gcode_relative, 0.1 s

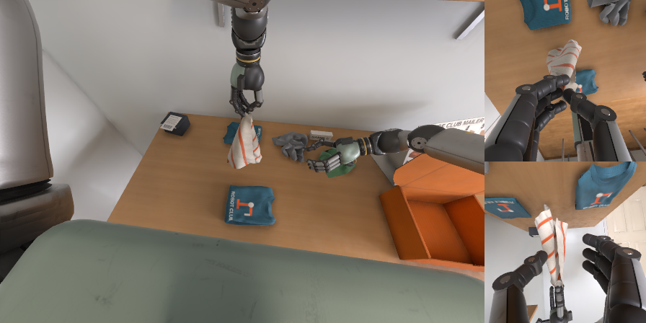R 501 -208 1062, -1 87 -50, -100 -1 1, 52, tips 0 -36 145, 23 34 147, 0 34 147, -23 34 147. L 552 48 1212, 0 0 -100, -28 -96 0, 0, tips 0 5 143, 23 -3 145, 0 -11 147, -23 -4 145. Base. Head 7 57. Camera 125 7 1565, 53 7 -84, 13 -99 0

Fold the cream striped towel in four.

T1 G91 G1 X0.0 Y0.0 Z0.0 A0.0 B0.0 C0.0 S52.0
T2 G91 G1 X-8.1 Y-2.8 Z-0.8 A0.2 B-0.1 C-3.1 S0.6
